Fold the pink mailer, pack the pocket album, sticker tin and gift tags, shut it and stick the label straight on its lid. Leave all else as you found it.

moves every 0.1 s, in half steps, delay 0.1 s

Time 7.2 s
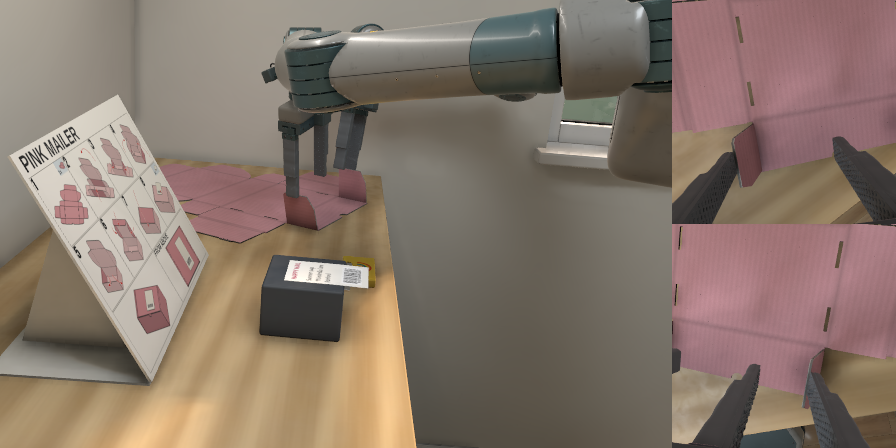C519 R511604641489597479541524588048e601551669 L495606606509598520543478588083e501537510

R496562488470502514500 L511536531534500484472
R494536480478502512490 L515530521524500489471
R500532478 L515532510
R499534483 L509534501
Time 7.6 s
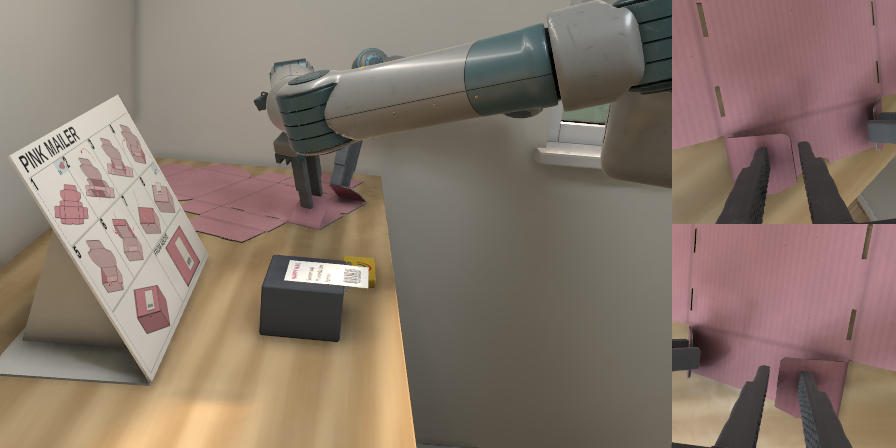C519 R510615640482591463540541582030e607559668 L497614612518591537540459582030e501550503

R498530489 L503530499
R498522496 L502524501
hold
R502500501502500501505 L501500498499500502505
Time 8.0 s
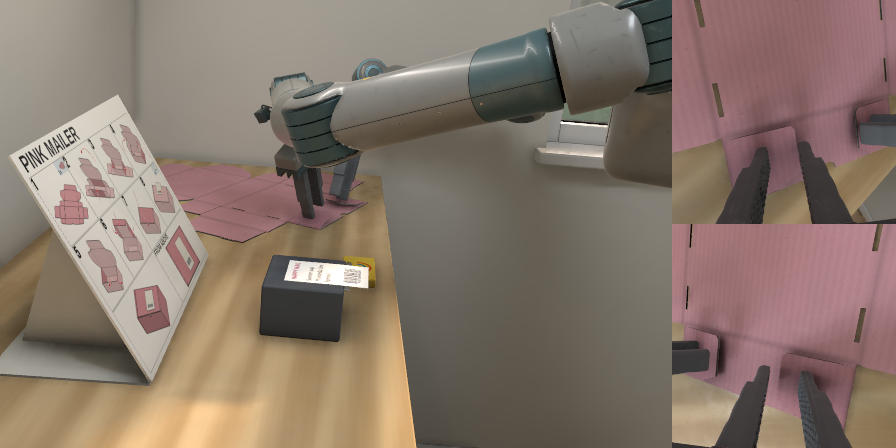C519 R510619638482591462540542581030e607561667 L498619612518590539539457581030e503554503

R506474513509500497500 L494472484491500503500
R517444532517500492506 L484442466481500507506e482444505
R524416548526500488500 L476414449474500512500e475418505
R531414558533500486505 L473414435469500515505
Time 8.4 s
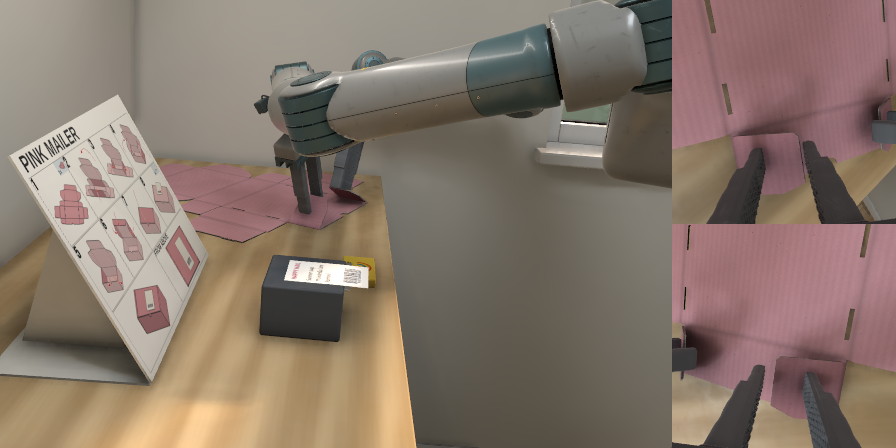C519 R511614642484593467541536584040e607559668 L496614609516593533540464584040e502550503

R530432553535500482500 L476434437465500518500
R523456541536500481505 L480458449463500517505
R514480523535500482500 L488480471466500516500
R507494512531500485500 L494494487467500514500
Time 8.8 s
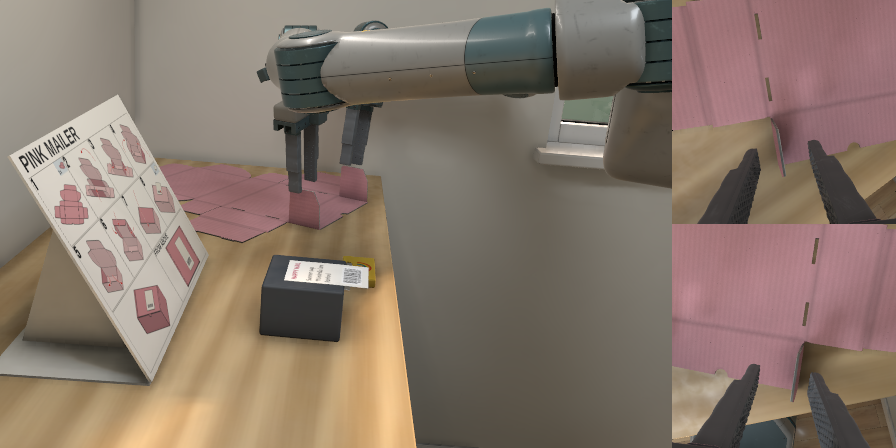C519 R516603650494599488543514589050e604549671 L492603600506599513543486589050e498537505

R503500502521500490500 L499500494479500510500
hold
L502498494496500502500
hold
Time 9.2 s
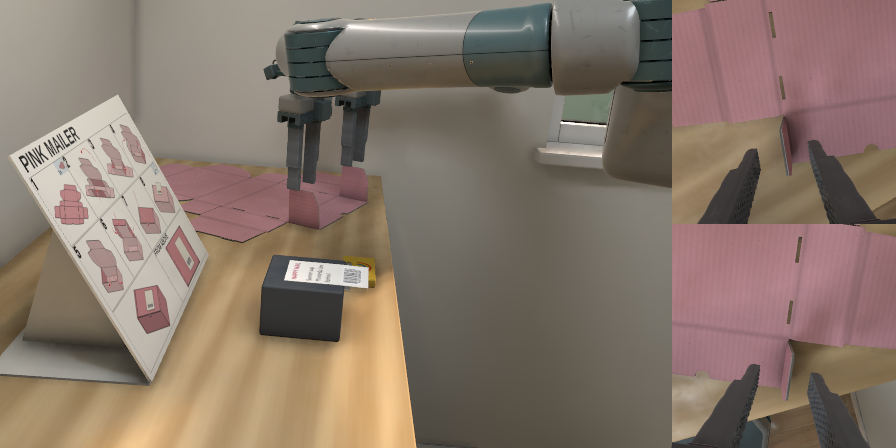C519 R516603652500600500544501590050e599546670 L491603599500600501543499590050e501532513

hold
L501498498
hold
hold
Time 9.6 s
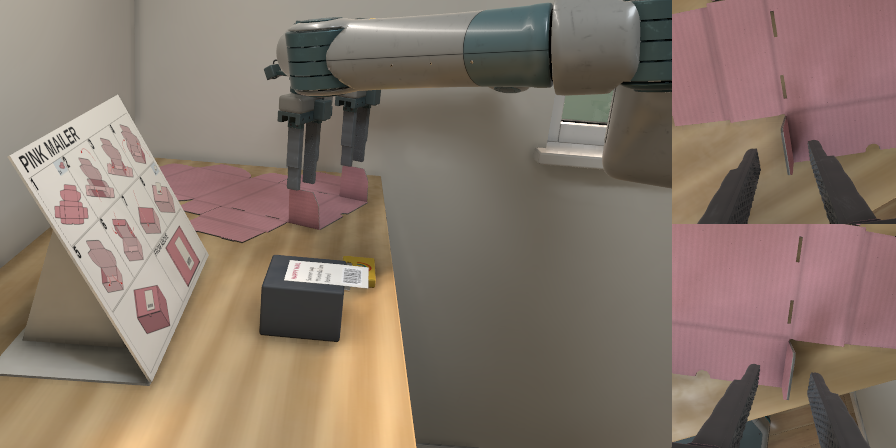C519 R516603652500600500544501590050e599546670 L491603599500600500543500590050e501532514

R500498496
hold
hold
hold
R503522502501498498500 L502522501
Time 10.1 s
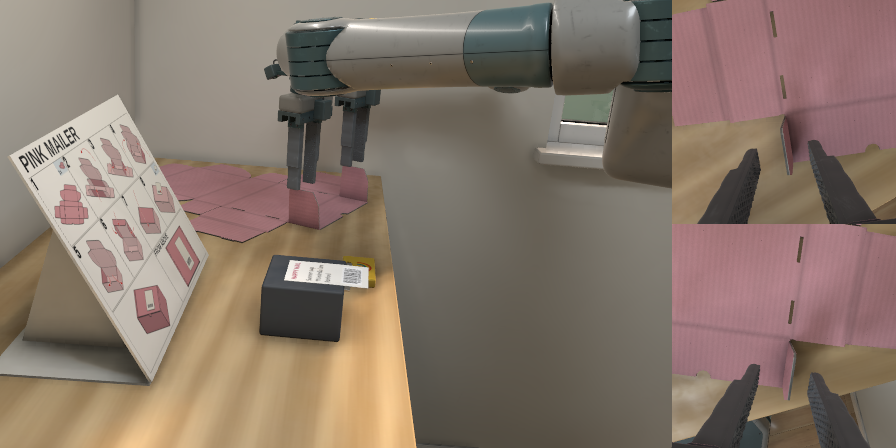C519 R516603652500600500544501590050e599546670 L491603599500600500543500590050e501532514

R505544508503496499480 L504544505502498501480
R506558506 L504558505
R502552504 L503552502
R501532498 L503532499
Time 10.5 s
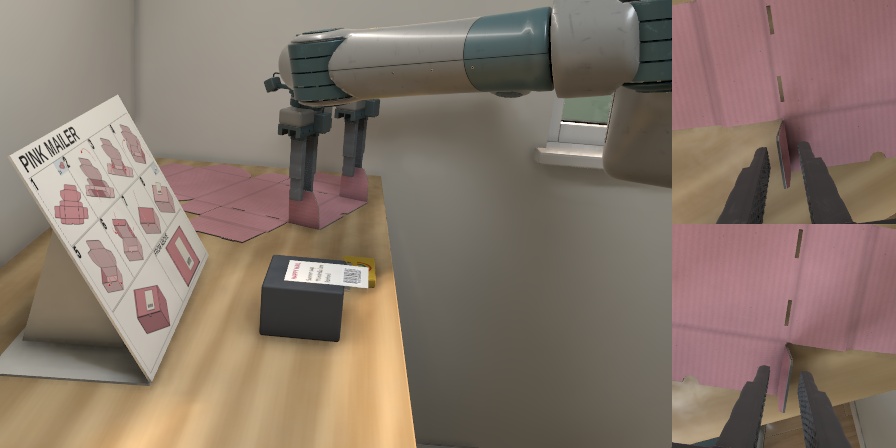C519 R517610653500600500542500591030e600548669 L492610600500600500543500590030e502536515

hold
hold
R502498497500500500470 L502498497500500500470
hold
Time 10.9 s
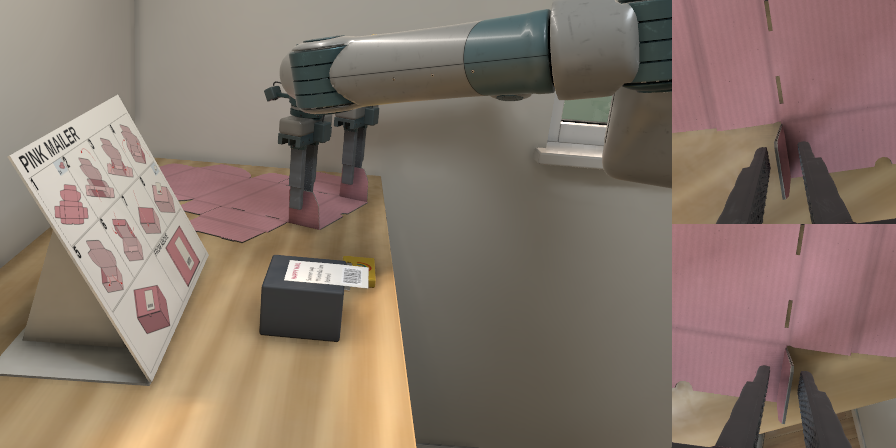C519 R517614653500600501542500591030e600550669 L492613600500600501543499590030e503538515

R501498498
hold
R504496498 L502498494
R515496491 L514498485
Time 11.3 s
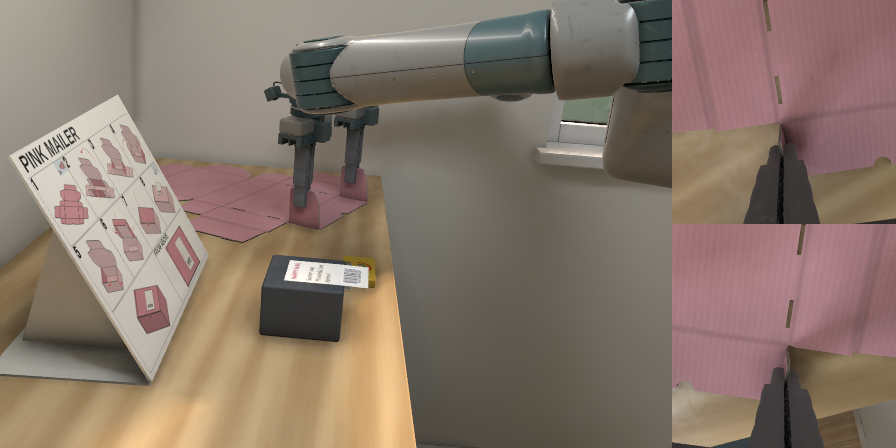C519 R516614653500600500542500591002e600550669 L492613600500600501543499591002e503539515

R529494481 L528498475e492498483
R544494469 L540496464
R550496459 L548498455
R553498451 L550498444
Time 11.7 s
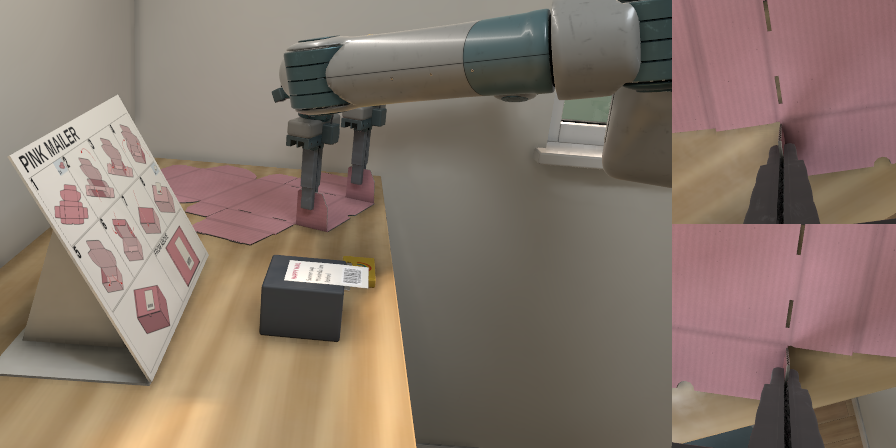C519 R521613649499600500542500591002e603551670 L497613597500600501542499591002e501538512

R551498443 L550500437
R547498438e513518499 L546498432
R543498433501498498500e506520494 L541500429
R537498431 L535500427
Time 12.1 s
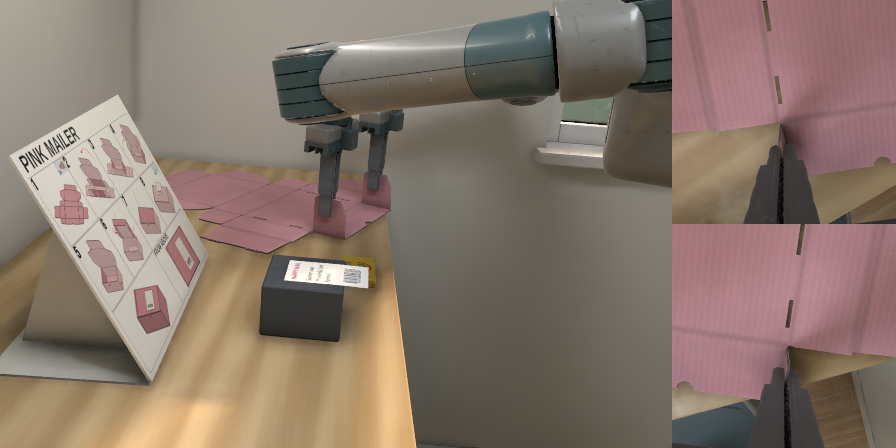C519 R529613639499600500542500591002e608553671 L505613587500600502542499591002e498540502

R531498434 L528500427
R523500439 L521500435
R516500449 L512500444
R512498467 L508498462
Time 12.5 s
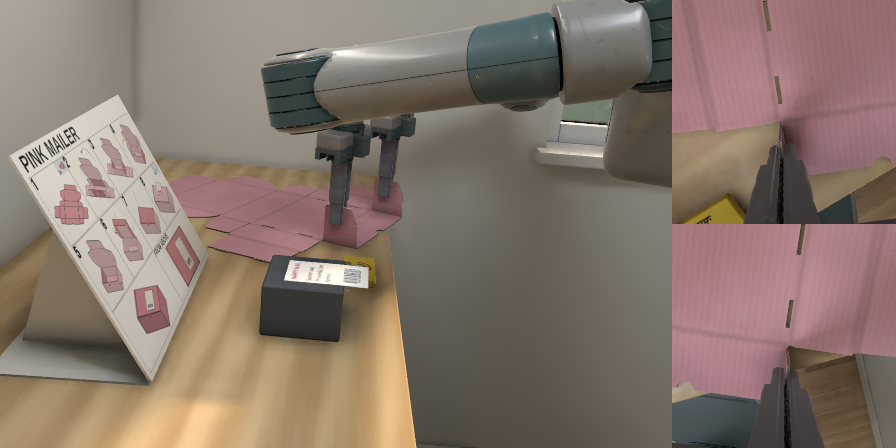C519 R534613628499600500542500591002e608556670 L510613576500600502542499591002e496541492

R505498484501498498528 L504498479497500501528
hold
hold
R502496497500500500500 L501498498
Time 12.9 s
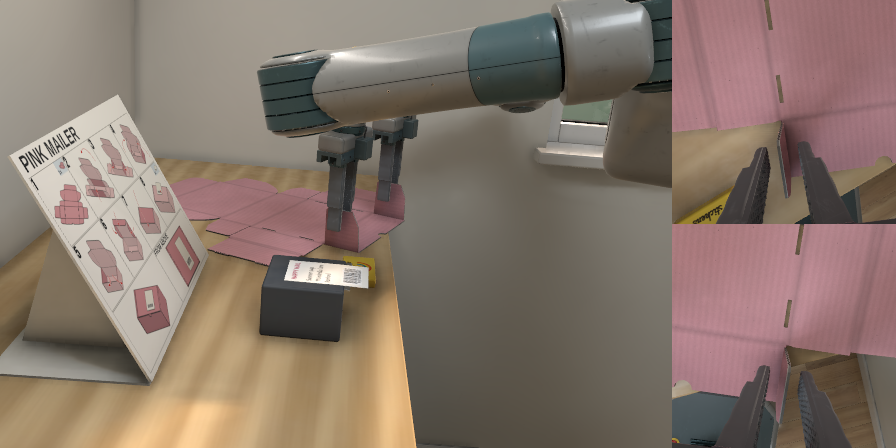C519 R535614626500600500541500591030e607556669 L510613572500600501542499591030e495542488

R502492497 L501494498
R502468497 L499470497e495478504
R497444501500500500540e486466507 L497442498500500500540e492462502
R479424510500500500540e473448509 L476424504500500500540
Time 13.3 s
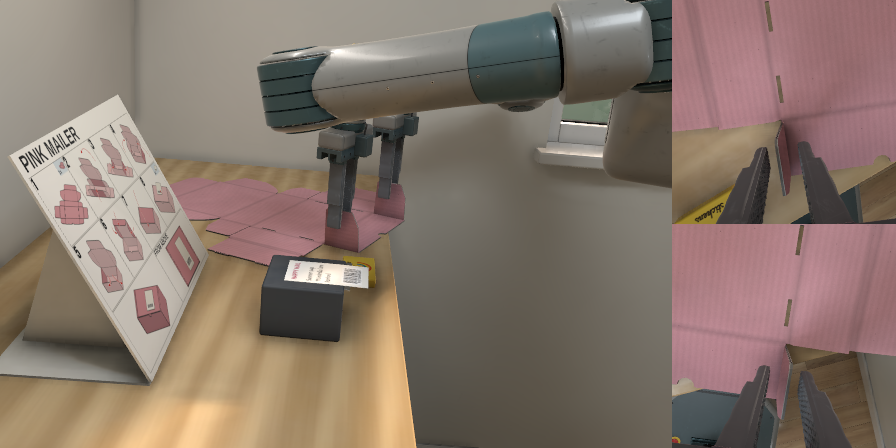C519 R535611625500600500541500591030e607556669 L510611572499600500542500591030e495540489

R458426525500500500540e463428509 L452426512501500498540
R427450543497500501540e455440500 L418452524501500498530
R404478557 L394480532503500499500
R391500566497500501500 L379500536503500499500
